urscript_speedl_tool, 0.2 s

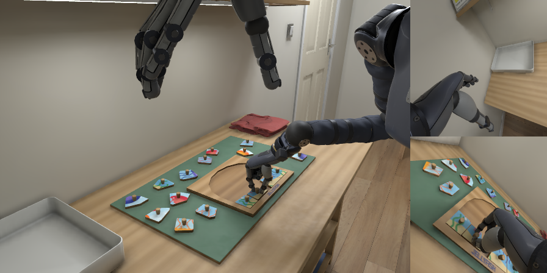R 156 502 818, 0 100 0, -88 0 48, 2, tips 15 34 124, 16 57 126, 7 45 66, -10 42 59, -21 41 54. L 8 60 301, 0 100 0, 99 0 12, 96, tips 15 12 123, 21 -106 124, 4 -106 125, -13 -107 122, -28 -104 102. Base. Camera 543, 0 37 93, 100 1 0

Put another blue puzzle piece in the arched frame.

speedl(in_tool([0.003, -0.005, 0.010, 0.00, 0.00, 0.00]), a=5) # right
rq_move(255) # right
set_thumb([-0.005, -0.025, 0.006]) # right
set_index([-0.005, 0.028, 0.008]) # right
set_middle([0.000, 0.000, 0.000]) # right
set_ring([0.000, 0.000, 0.000]) # right
set_little([0.000, 0.000, 0.000]) # right
speedl(in_tool([0.000, 0.000, 0.000, 0.00, 0.00, 0.00]), a=5) # left
rq_move(0) # left
set_thumb([0.000, 0.000, 0.000]) # left
set_index([0.000, 0.000, 0.000]) # left
set_middle([0.000, 0.000, 0.000]) # left
set_ring([0.000, 0.000, 0.000]) # left
set_little([0.000, 0.000, 0.000]) # left
set_base([0.000, 0.000, 0.00])
